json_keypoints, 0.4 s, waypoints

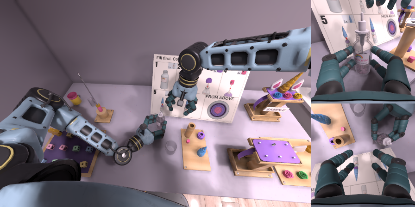R 438 16 152, -4 2 -100, 6 100 2, 43, tips 19 -30 131, 19 29 131, -19 29 131, -19 -30 131. L 406 86 47, 89 -44 -15, -44 -90 0, 33, tips 19 24 131, 19 -26 131, -19 -26 131, -19 25 131. Base. Head 17 52. Camera 125 23 559, 59 18 -79, 29 -96 0
{"right": {"points": [442.9, 12.8, 272.3, 436.5, -15.9, 151.7, 440.4, 47.1, 153.1], "thumb": [18.6, -29.9, 130.5], "index": [18.6, 29.5, 131.2], "middle": [-18.6, 29.5, 130.7], "ring": [-18.6, -29.9, 131.0]}, "left": {"points": [299.6, 138.6, 64.4, 394.3, 62.4, 46.6, 417.8, 110.1, 46.7], "thumb": [18.8, 23.7, 130.5], "index": [18.6, -25.6, 131.0], "middle": [-18.6, -26.3, 130.9], "ring": [-18.6, 25.2, 130.6]}, "base": [0.0, 0.0, 0.000], "head": [0.295, 0.905]}

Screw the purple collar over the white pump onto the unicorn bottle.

{"right": {"points": [440.4, -100.7, 220.0, 421.4, -126.4, 100.0, 454.0, -72.1, 100.0], "thumb": [18.6, -30.0, 130.5], "index": [18.6, 29.6, 131.1], "middle": [-18.6, 30.3, 130.5], "ring": [-18.6, -30.5, 130.8]}, "left": {"points": [300.0, 138.4, 63.5, 398.0, 69.0, 45.2, 414.9, 103.4, 45.2], "thumb": [18.6, 3.0, 122.7], "index": [18.6, 6.8, 116.6], "middle": [-18.6, 6.3, 116.8], "ring": [-18.6, -6.5, 116.9]}, "base": [-0.1, -0.1, 0.000]}
